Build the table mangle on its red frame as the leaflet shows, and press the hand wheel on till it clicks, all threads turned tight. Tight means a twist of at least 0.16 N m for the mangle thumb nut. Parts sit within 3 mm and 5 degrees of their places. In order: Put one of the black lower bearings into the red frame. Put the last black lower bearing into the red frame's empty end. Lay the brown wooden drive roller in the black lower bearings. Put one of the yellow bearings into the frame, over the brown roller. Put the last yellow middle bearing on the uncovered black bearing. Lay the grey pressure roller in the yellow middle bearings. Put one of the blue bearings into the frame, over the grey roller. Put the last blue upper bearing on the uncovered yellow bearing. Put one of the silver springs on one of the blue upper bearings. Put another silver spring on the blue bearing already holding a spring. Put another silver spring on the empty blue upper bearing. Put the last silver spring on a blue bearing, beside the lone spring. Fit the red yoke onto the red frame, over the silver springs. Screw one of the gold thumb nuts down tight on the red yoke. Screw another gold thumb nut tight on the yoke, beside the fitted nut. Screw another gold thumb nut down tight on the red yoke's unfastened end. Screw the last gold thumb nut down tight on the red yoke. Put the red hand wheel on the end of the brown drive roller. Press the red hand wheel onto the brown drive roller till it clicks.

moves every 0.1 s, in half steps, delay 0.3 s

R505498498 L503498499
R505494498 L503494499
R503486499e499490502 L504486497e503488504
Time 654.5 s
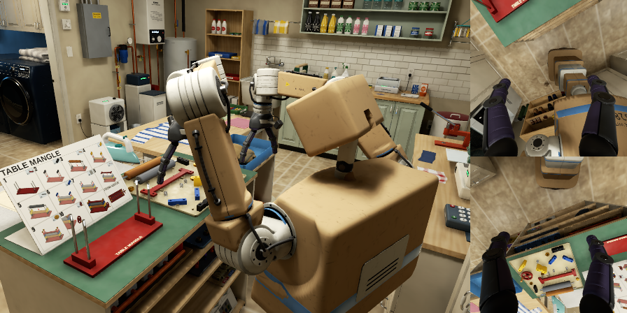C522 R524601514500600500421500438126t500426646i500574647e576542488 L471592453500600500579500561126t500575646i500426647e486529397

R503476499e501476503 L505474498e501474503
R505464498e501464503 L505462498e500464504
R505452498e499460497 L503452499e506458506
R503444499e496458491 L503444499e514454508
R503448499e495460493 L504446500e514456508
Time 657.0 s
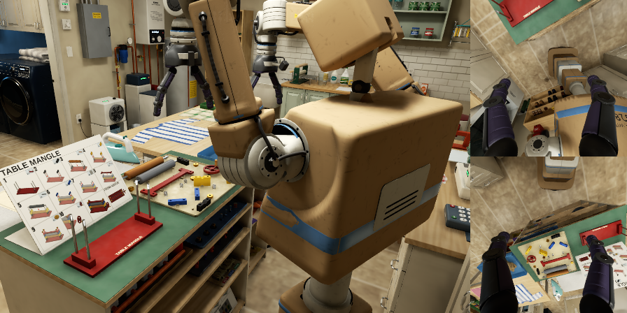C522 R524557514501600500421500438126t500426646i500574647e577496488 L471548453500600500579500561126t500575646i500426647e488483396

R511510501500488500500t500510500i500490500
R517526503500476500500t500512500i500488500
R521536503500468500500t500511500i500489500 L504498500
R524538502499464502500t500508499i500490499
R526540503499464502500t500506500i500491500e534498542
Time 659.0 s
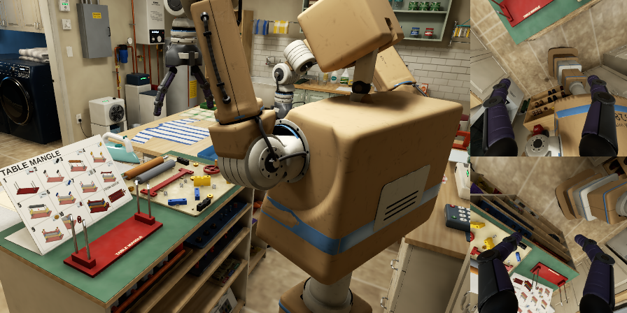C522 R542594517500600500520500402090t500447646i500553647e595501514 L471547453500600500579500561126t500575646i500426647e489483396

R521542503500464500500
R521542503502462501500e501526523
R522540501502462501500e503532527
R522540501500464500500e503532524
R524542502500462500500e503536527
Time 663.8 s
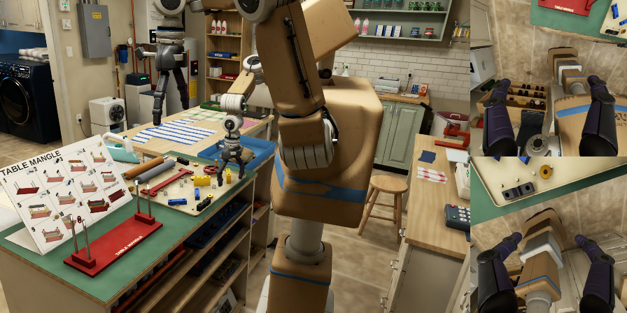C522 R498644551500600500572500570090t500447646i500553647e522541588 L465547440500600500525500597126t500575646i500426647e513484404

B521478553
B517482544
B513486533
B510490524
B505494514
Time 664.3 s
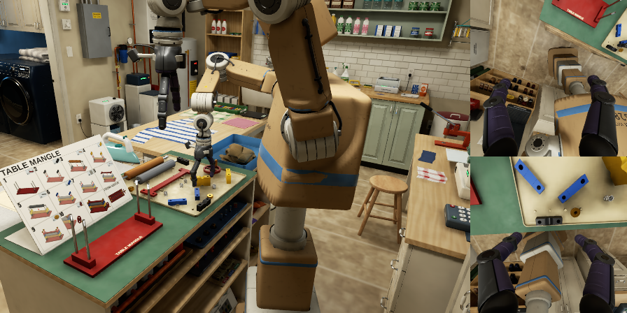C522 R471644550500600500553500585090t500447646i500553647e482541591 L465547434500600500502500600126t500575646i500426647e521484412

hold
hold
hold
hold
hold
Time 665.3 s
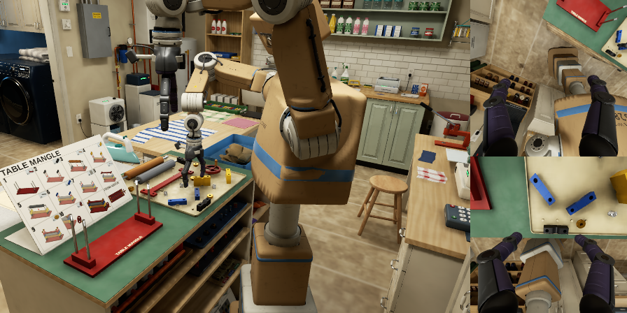C522 R465644549500600500549500587090t500447646i500553647e474541591 L466547433500600500497500600126t500575646i500426647e522484414

hold
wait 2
R518512501
R535528503e499534511
R541544504500498500500e498554508
R537552504e497556505
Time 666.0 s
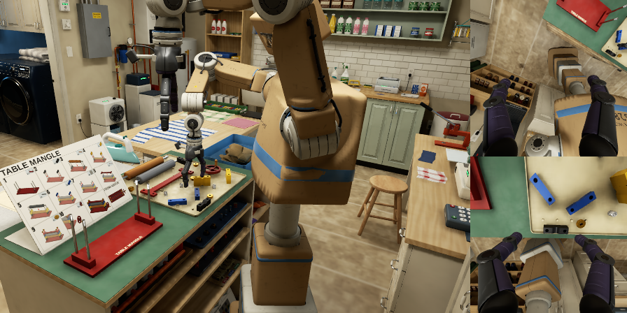C522 R466644549500600500549500587090t500447646i500553647e474541591 L466547433500600500497500600126t500575646i500426647e522484414

R528546504e497542501
R517534503
R509518500
R505506498
hold
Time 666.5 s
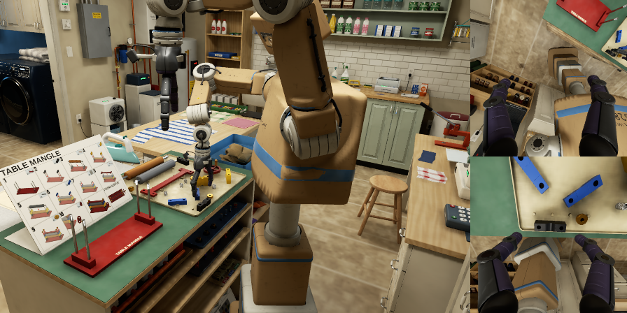C522 R474655550500600500548500588090t500447646i500553647e474552592 L466547433500600500497500600126t500575646i500426647e522484414

R503498499
hold
hold
R504516500
R504534500e502534501
R502540501e505546503
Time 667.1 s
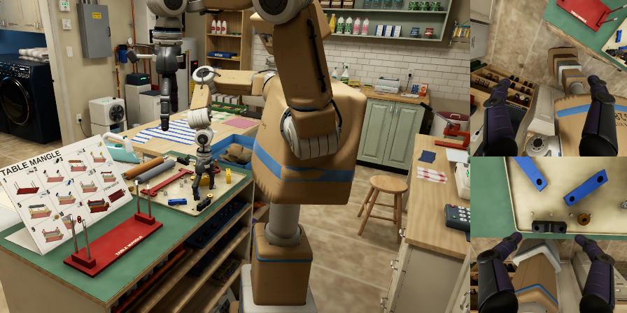C522 R475658550500600500548500588090t500447646i500553647e474554592 L466547433500600500497500600126t500575646i500426647e522484414

R502538501e506544501
R503534499
R503528499
R503516499501500503500
R503504499
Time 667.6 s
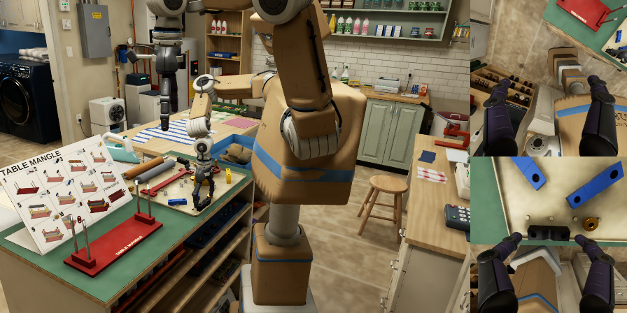C522 R475668550501600500548500588090t500447646i500553647e474563592 L466547433500600500497500600126t500575646i500426647e522484414

hold
hold
Rt500507500i500495500
R501496498498500499500t500513500i500489500
Rt500512500
Ri500489500
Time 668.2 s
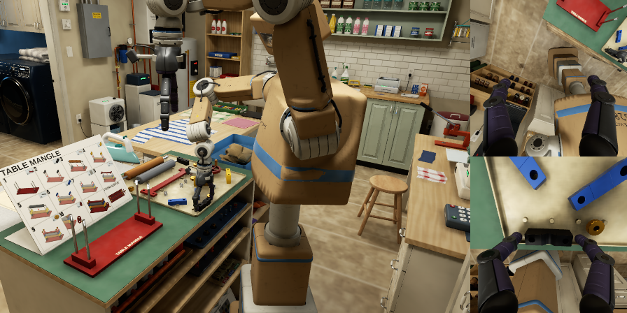C522 R475671550500600500548500588089t500447646i500553647e475566591 L466547433500600500497500600126t500575646i500426647e522484414

Rt500495500i500496500
R502496501t500502500i500486499
Rt500511499i500478497
R503498499t500516498i500478496
Rt500521497i500476495
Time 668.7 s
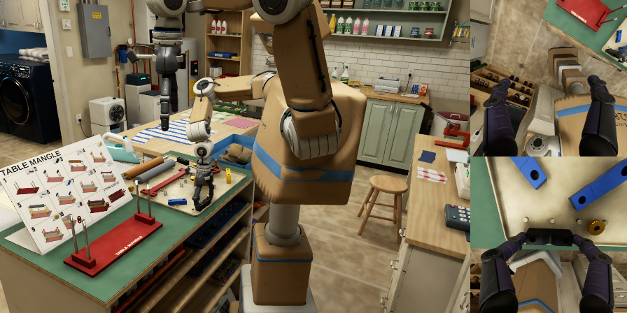C522 R475671550500600500548500588073t500455646i500545647e475566592 L466547433500600500497500600126t500575646i500426647e522484414

R503492499t500521497i500475495
R502462501
R500430500t500519498i500474495
R500412500500502500500
R502412501501506498500
R496434507501516498500
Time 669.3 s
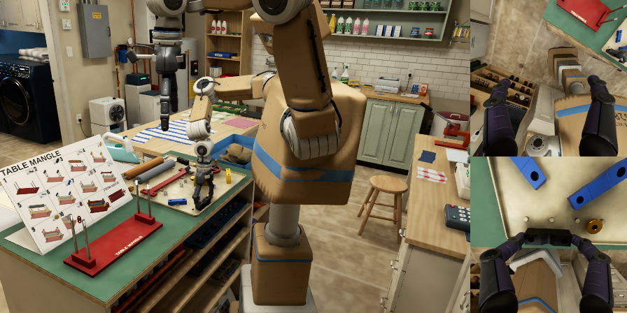C522 R475665550500600499548501588070t500455646i500542647e475561593 L466547433500600500497500600126t500575646i500426647e522484414

R491460511501528498500
R488482514501534498500
R487494516500536500500
R486498517500538500500e506494510
R486498517502538501500e505492512
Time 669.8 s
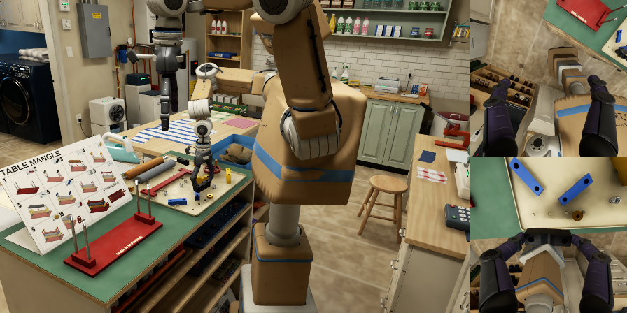C522 R473649551500600499558500581070t500455646i500542647e476551597 L466547433500600500497500600126t500575646i500426647e522484414

R487496516502538501500
R487498516500538500500
R486498517500538500500
R488498518500538500500 L503498499
R486496517500538500500
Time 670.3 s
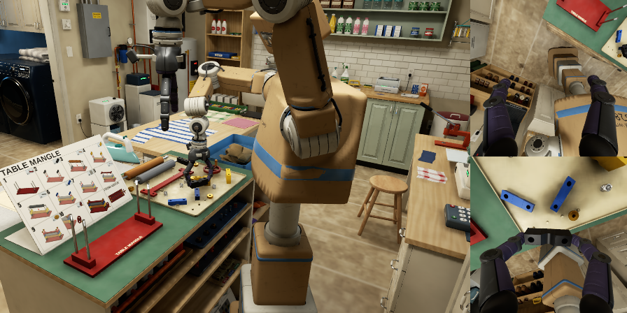C522 R469649557500600500585500553070t500455646i500542647e478550601 L466547433500600500497500600126t500575646i500426647e522483413

R487496516500538500500
R487496516502538501500
R487492516502538501500
R487482516500538500500
R487470516499538502500
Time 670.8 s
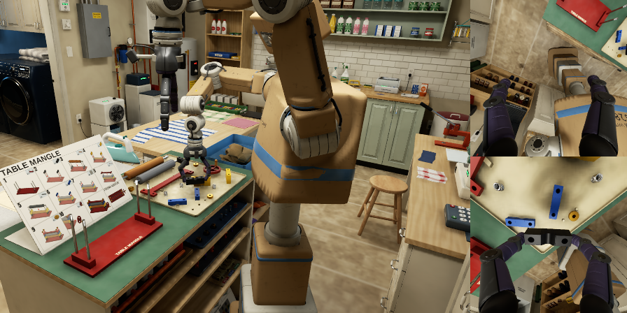C522 R465649561501600499597500523070t500455646i500542647e480551604 L466547433500600500497500600126t500575646i500426647e522483413

R486452517500538500500
R486436517500538500500
R487426516500538500500e512452507
R487422516500538500500e514438503
R487432516501538498500e512446500
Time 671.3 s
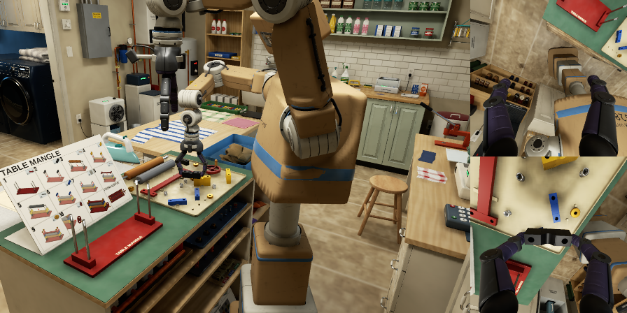C522 R460641566500600499599500484070t500456646i500542647e484547609 L466547433500600500497500600126t500575646i500426647e522483413

R487444516501538498500e509454496
R485462515503538499500
R487476516503538499500
R487488516500538500500
R487494516500538500500
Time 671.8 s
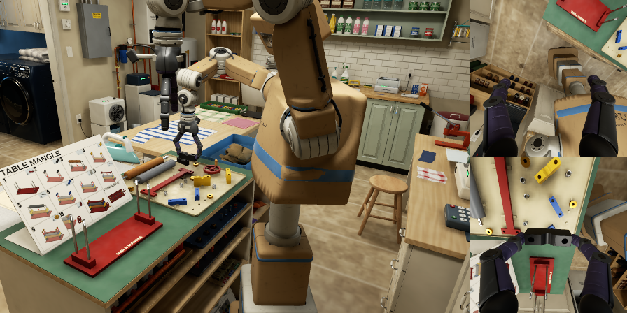C522 R456625571500600499588500452070t500456646i500542647e487535610 L466547433500600500497500600126t500575646i500426647e522484414

R487498516500536500500
R487498516500536500500
R487496516502538501500
R487496516502538501500
R490496513500530500500
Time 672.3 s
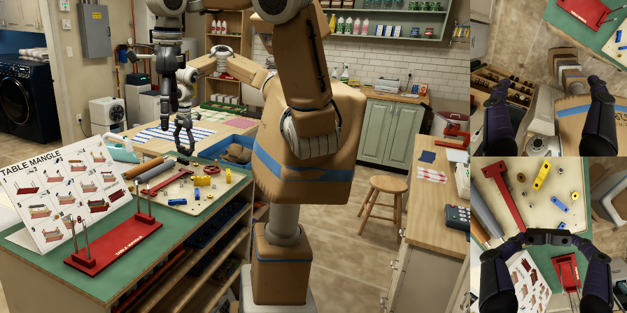C522 R452623575500600499566499425070t500456646i500542647e488534610 L466547433500600500497500600126t500575646i500426647e522484414

R492496510500524500500
R498498503502514501500
hold
hold
R504496497499500502500
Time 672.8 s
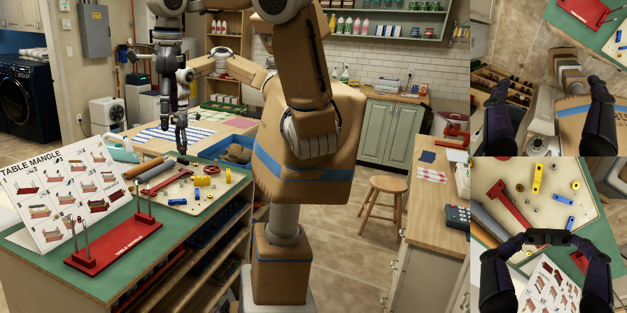C522 R448623580501600500540499408070t500456646i500542647e488536611 L466547433500600500497500600126t500575646i500426647e522484414

hold
R503496499500500500500
hold
hold
hold
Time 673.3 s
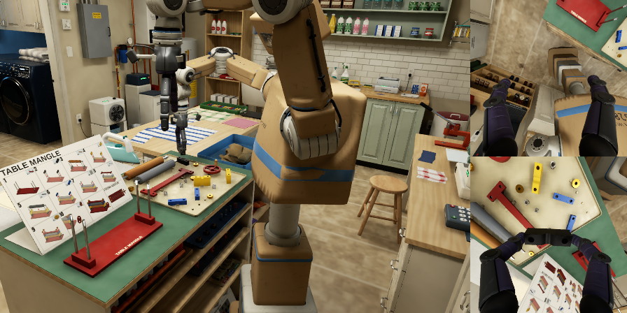C522 R448623580500600500537500407070t500456646i500542647e488536611 L466547433500600500497500600126t500575646i500426647e522484414

hold
hold
R503496495
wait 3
B501502504
B504507517
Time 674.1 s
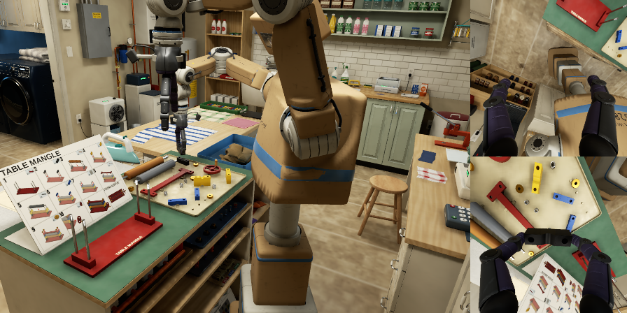C522 R448623580500600500538500407070t500456646i500542647e488536611 L466547433500600500497500600126t500575646i500426647e522484414

R502496497 B508514533
B511521548
B514527560
B515530565
B514529565
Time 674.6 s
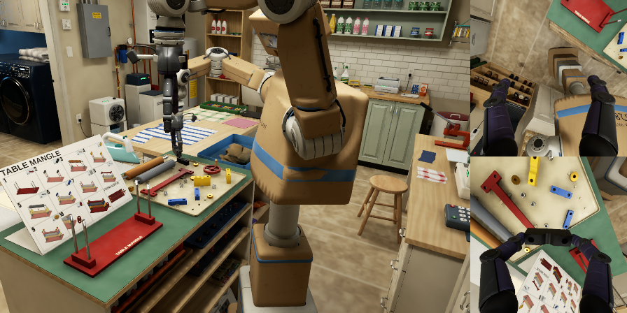C522 R442623572500600499542500409070t500456646i500542647e480536604 L468547427500600500492500600126t500575646i500426647e525484409

B513527560
B511522550
B508516536
B505509519
B505503511
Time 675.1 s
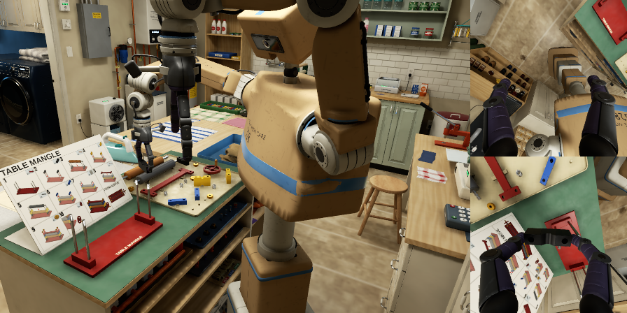C522 R421623529500600500562500422070t500456646i500542647e451536570 L479547392500600500469500595126t500575646i500426647e539484390

B510502519
B518504535
B525506549
B531508560
B533509565
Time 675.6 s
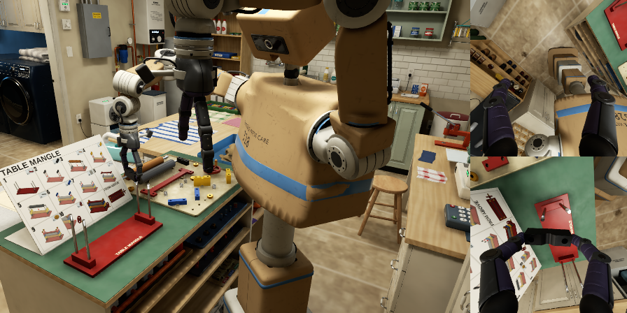C522 R414622513500600500569500428070t500456646i500542647e440536555 L485547383500600500461500592126t500575646i500426647e544484385

B533509565
B530508559
B525506549
B517504534
B509502518
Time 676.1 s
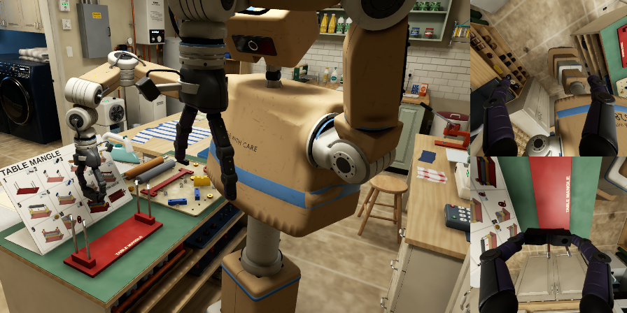C522 R395623472500600500583500444070t500456646i500542647e411536521 L491548360500600500442500581126t500575646i500426647e550484377

hold
hold
hold
hold
hold
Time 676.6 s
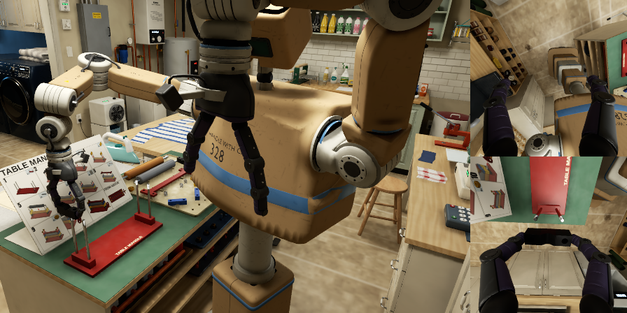C522 R389623453500600500588500453070t500456646i500542647e400536503 L498547352500600500433500574126t500575646i500426647e554484374

hold
hold
hold
hold
hold
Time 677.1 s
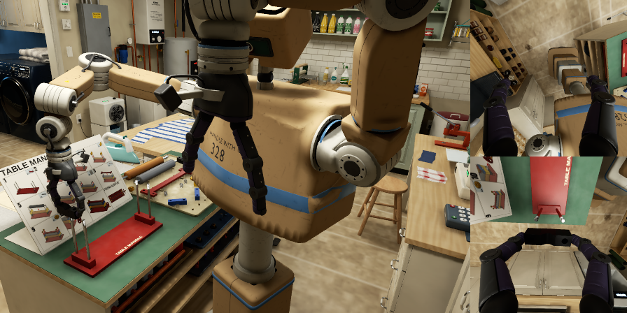C522 R389623453500600500588500453070t500456646i500542647e400536502 L497547352500600500433500575126t500575646i500426647e553484374

hold
hold
hold
hold
hold
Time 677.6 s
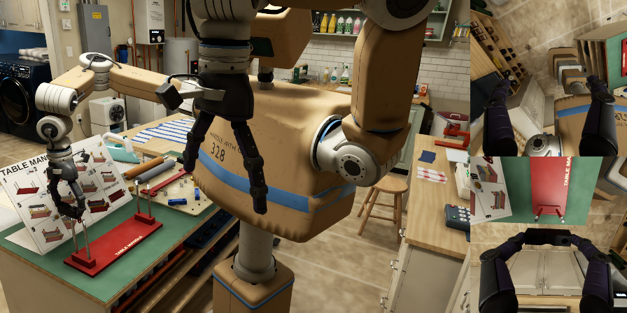C522 R389623453500600500588500453070t500456646i500542647e400536502 L497547352500600500433500575126t500575646i500426647e553484374

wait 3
R511504513500498500500
R520512525e500504516
R518514521500498500500e500502512
R512514511
R506516506499500502500
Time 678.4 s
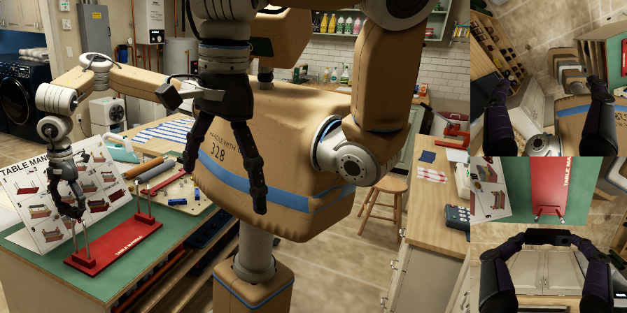C522 R390624455500600500589500454070t500456646i500542647e400536505 L497547352500600500433500575126t500575646i500426647e553484374

R503518502496500503500
R503530502488500505500
R505540503481500510500
R506546506477500512500
R506548506475500511500
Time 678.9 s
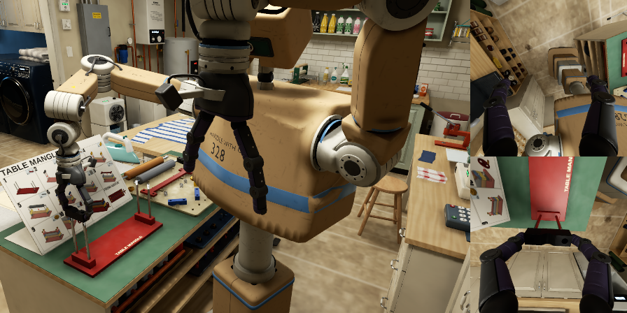C522 R392629457499600499589500454070t500456646i500542647e400538507 L497547352500600500433500575126t500575646i500426647e553484374

R505548503475500511500
R505548503477500512500
R505548503478498511500
R505552503478498511500
R504556505482500508500
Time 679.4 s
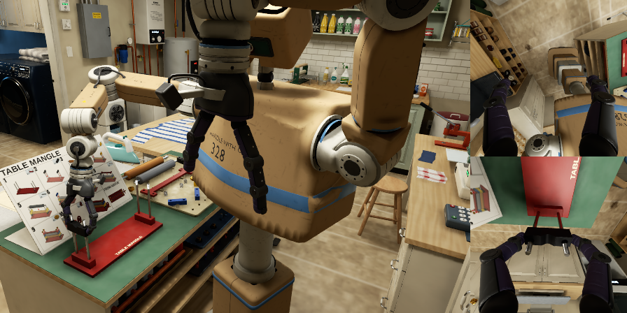C522 R392641457490597479589500454070t500455646i500542647e401548520 L497547352500600500433500575126t500575646i500426647e553484374

R504560505487500507500
R503550502493500505500
R503534502e504530497
R504516500e503518504
R503504502e501506503
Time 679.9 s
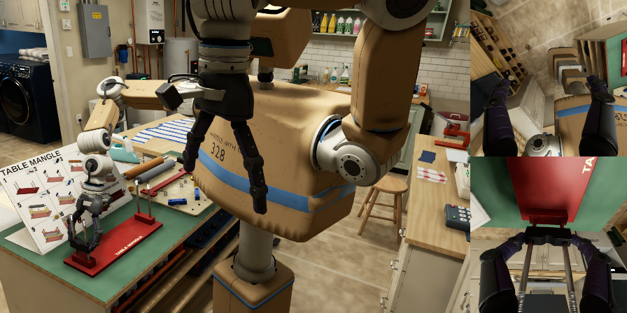C522 R392657457482592464589499454070t500455646i500542647e404558527 L497547352500600500433500575126t500575646i500426647e553484374

hold
hold
Rt500509500i500486499
Rt500499500i500499500
Rt500498500i500502500
Rt500496500i500504500
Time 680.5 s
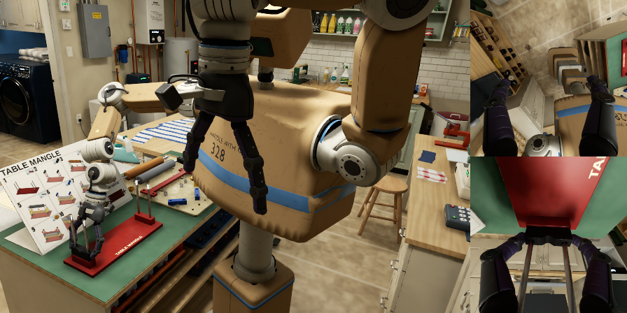C522 R392662458481591463589500454070t500456646i500542647e404562528 L497547352500600500433500575126t500575646i500426647e553484374

Rt500491500i500510500
Rt500492500
R504496497499500502500t500496500i500506500
hold
R503496499
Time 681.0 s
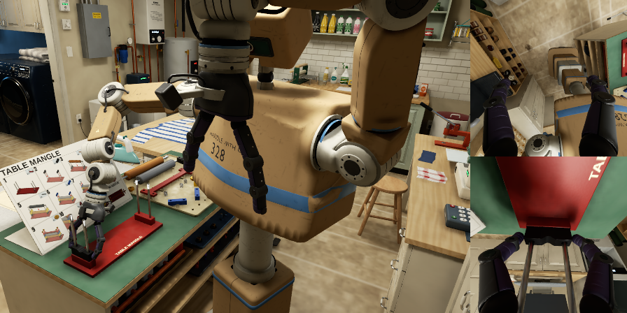C522 R392662458481591463589500454085t500448646i500550647e404562528 L497547352500600500433500575126t500575646i500426647e553484374

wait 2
R502494501
R502478501
R503450499
R505428498505500496500
R504416497513500493500
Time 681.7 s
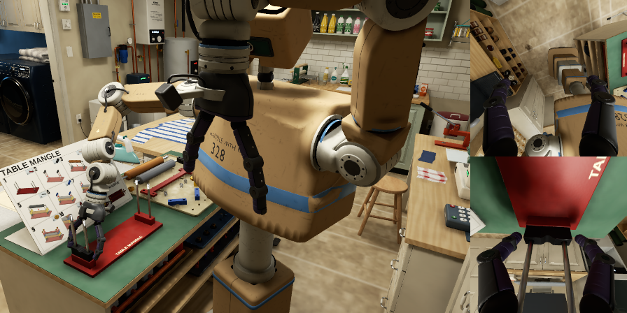C522 R392661458481591462589500455090t500446646i500553647e405562529 L497547352500600500433500575126t500575646i500426647e553484374

R502414497522498489500
R502416497528498486500e478446440
R501418498534500484500
R501418498537502484500
R502424497534502484500e488436418
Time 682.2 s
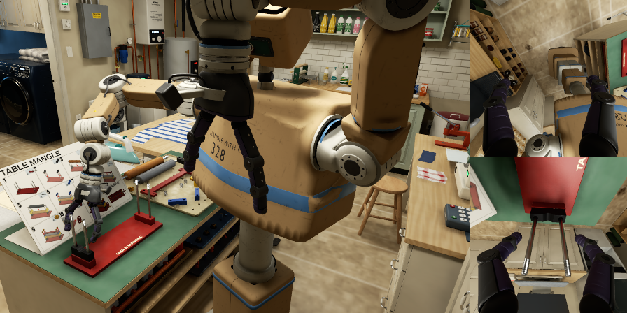C522 R392642457486595471589499455090t500446646i500553647e403551525 L497547352500600500433500575126t500575646i500426647e553484374

R504438497527500488500e497438427
R503458499518500492500e501456448
R504478500
hold
hold
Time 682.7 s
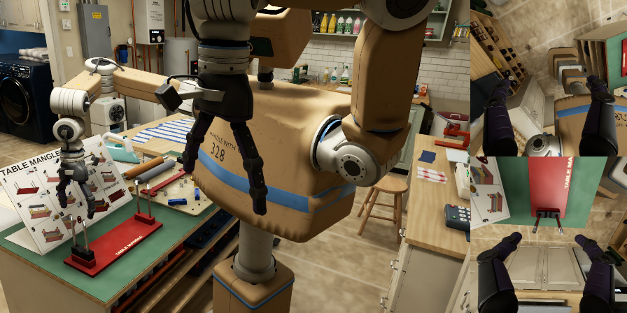C522 R392624457499600497589500455090t500446646i500553647e400537509 L497547352500600500433500575126t500575646i500426647e553484374

R502498501
B498499501
B492498502
B483495504
B474492506
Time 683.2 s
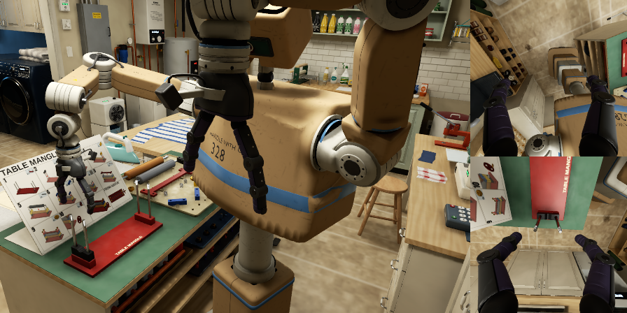C522 R392623458500600499589500455090t500446646i500553647e400536508 L497547352500600500433500575126t500575646i500426647e553484374

B466489509
B458486511
B451484512
B446482513
B440480515
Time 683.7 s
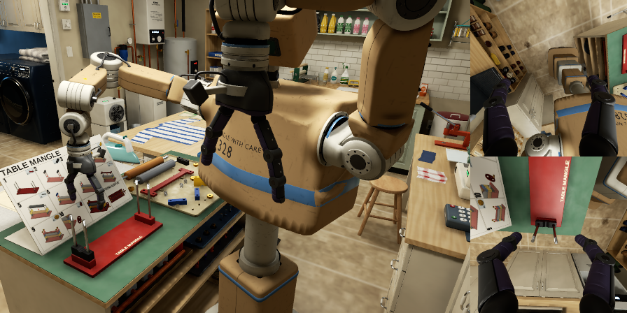C522 R399623466500600499590500457090t500446646i500553647e407536520 L507547363500600500432500573126t500575646i500426647e564484389

B437479515
B434479516
B434478517
B435478516
B435479516
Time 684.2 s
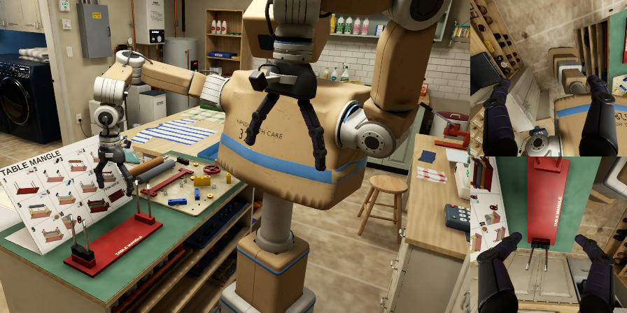C522 R413623486500600499592500461090t500446646i500553647e417536537 L525547388500600500428500570126t500575646i500426647e579484414

B440480515
B444481514
L502500497 B449483513
B456486511
B463489509
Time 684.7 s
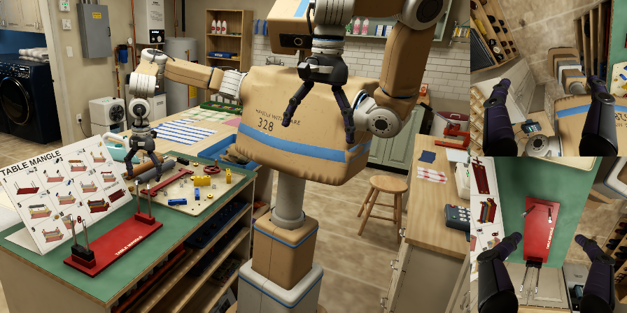C522 R430623514500600499594500467090t500446646i500553647e431536566 L548547424500600500424500565126t500575646i500426647e601484455

B472491506
B481494504
B490497503
hold
hold
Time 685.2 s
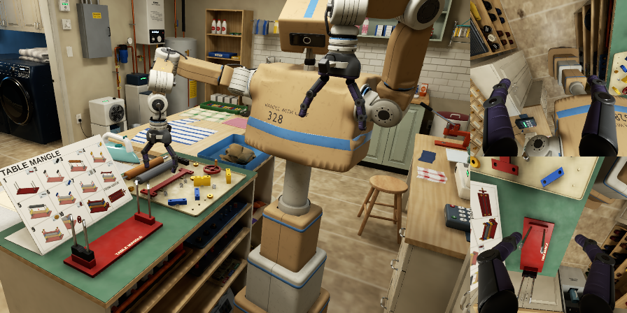C522 R438623528500600499595500470090t500446646i500553647e437536578 L559547442500600500422500562126t500575646i500426647e609484472

hold
hold
R504498509
R498514533500502500500
R489532558500506500500e495516545
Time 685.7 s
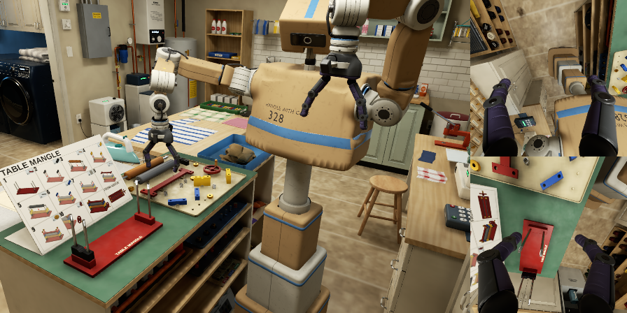C522 R438623529500600499596500471090t500446646i500553647e438536581 L560548443500600500421500562126t500575646i500426647e611484475

R481546579500508500500
R480550590500508500500
R483552593500508500500
R483552593500508500500
R483552596502508501500
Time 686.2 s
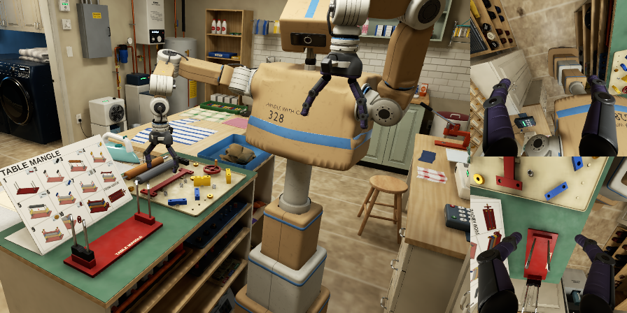C522 R436629541500600499594500467090t500446646i500553647e437540591 L560547444500600500421500562126t500575646i500426647e611484475

R485546592501508503500
R490538597501508503500
R494528602500510500500
R502516604500510500500
R509508608502510501500e556522581
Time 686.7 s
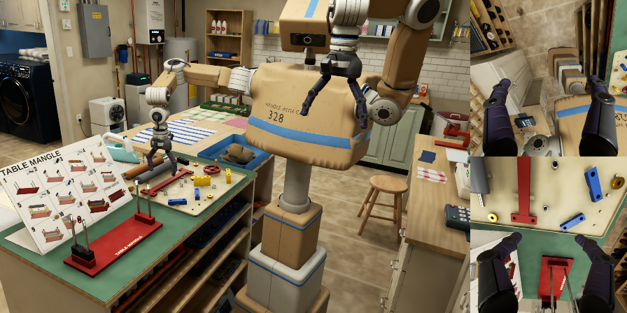C522 R430644566500600499592500460090t500446646i500553647e441550613 L560547444500600500421500562126t500575646i500426647e611484475

R512502610502510501500e561510575
R514498611502510501500e566494571
R514496611502510501500e566486562
R512496610502510501500
R512498610500510500500
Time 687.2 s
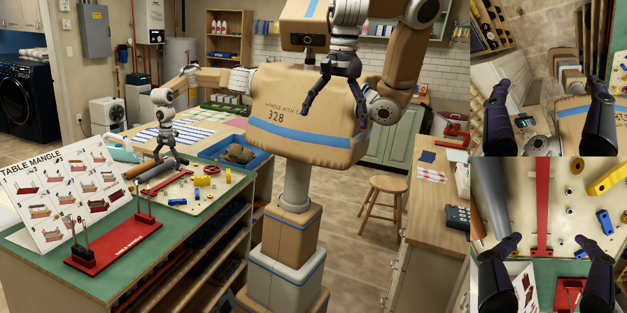C522 R431649595500600499588499452090t500446646i500553647e456557636 L560547444500600500421500562126t500575646i500426647e611484475

R514498611500510500500
R515498609502510501500e552496529
R515498609502510501500
R514498611502510501500
R513500608502508501500
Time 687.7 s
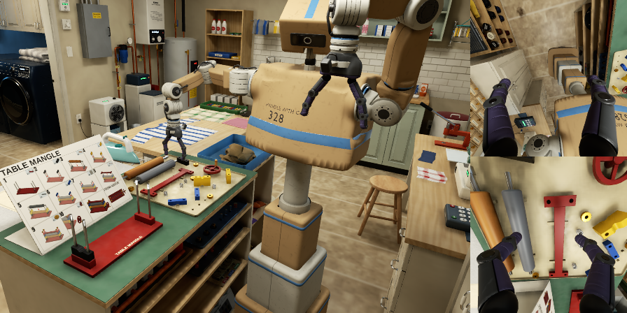C522 R434649628500600499583499444090t500446646i500553647e477554651 L560547444500600500421500562126t500575646i500426647e611484475

R513508601502508501500
R512520582502508501500
R509534553e497524498
R504540523
R502528505
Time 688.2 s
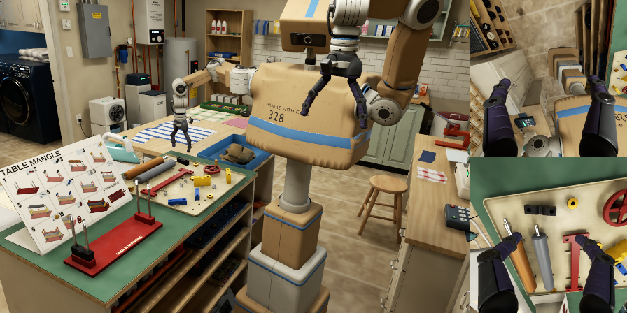C522 R437651656500600499578499437090t500446646i500553647e483552653 L560547444500600500421500562126t500575646i500426647e611484475

R503510499
hold
R504498500499502502500
hold
R502498501500500500500
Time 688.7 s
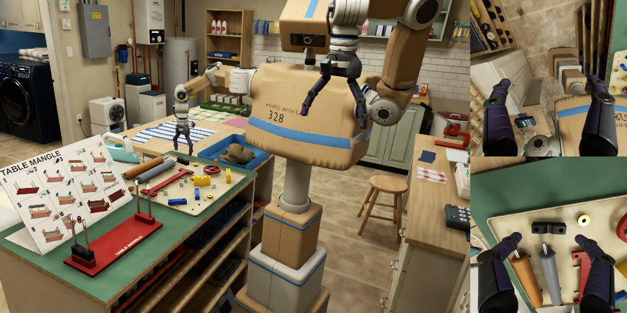C522 R438659661500600500577500436090t500446646i500553647e481557653 L560547444500600500421500562126t500575646i500426647e611484475

hold
R503496499
R503500499
R501522498
R497544496500498500500
